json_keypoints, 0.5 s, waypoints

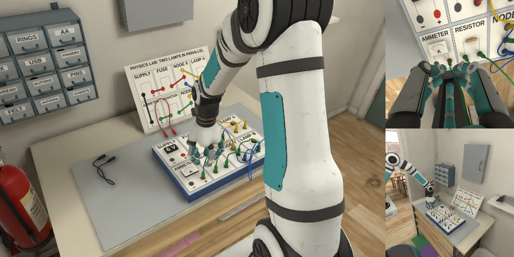R 502 -123 153, 0 0 -100, -92 -40 0, 33, tips 0 -25 147, 23 -7 146, 14 20 147, -14 20 147, -23 -7 146. Base. Camera -35 255 811, 66 -41 -63, -52 -85 1
{"arm": {"points": [502.3, -123.3, 272.8, 526.5, -112.7, 152.7, 478.0, -133.9, 152.8], "thumb": [0.0, -24.6, 146.9], "index": [23.3, -7.3, 146.2], "middle": [14.1, 19.6, 147.0], "ring": [-14.3, 19.9, 146.6], "little": [-23.3, -7.4, 146.4]}, "base": [0.0, 0.0, 0.000]}

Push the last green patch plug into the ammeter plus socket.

{"arm": {"points": [503.5, -123.5, 318.9, 527.9, -112.9, 198.8, 478.9, -134.3, 198.9], "thumb": [0.0, -24.9, 147.1], "index": [23.6, -7.6, 146.1], "middle": [14.1, 20.3, 147.4], "ring": [-14.7, 20.7, 147.1], "little": [-24.0, -7.2, 146.3]}, "base": [-0.1, 0.0, 0.000]}
